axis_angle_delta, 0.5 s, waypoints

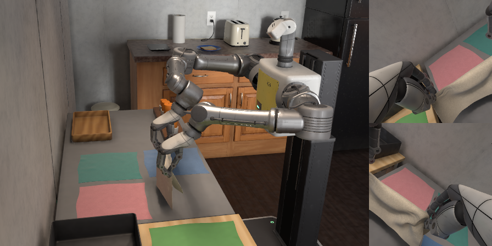R 615 197 161, 0 0 -100, 100 0 0, 0, tips 18 49 131, 24 64 134, 6 54 136, -11 53 131. L 620 395 169, 0 0 -100, -100 0 0, 0, tips 19 -54 130, 24 -67 135, 7 -59 134, -11 -60 131. Base. Camera 862 1627 853, -21 -90 -38, -98 22 3

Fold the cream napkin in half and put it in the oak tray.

right position: 3.2 0.1 -1.7; rotation: 0.47 -0.88 0.06 0.3; thumb: 0.1 1.8 -0.9; index: -0.1 -0.9 -0.3; middle: 0.0 -1.0 -0.6; ring: 0.0 0.0 0.0
left position: 3.9 -0.1 -0.9; rotation: 0.34 -0.93 0.15 0.3; thumb: 0.1 -1.4 -0.7; index: -0.1 1.4 -0.5; middle: -0.1 0.5 -0.3; ring: 0.0 0.0 0.0
base: 0.0 0.0 0.0
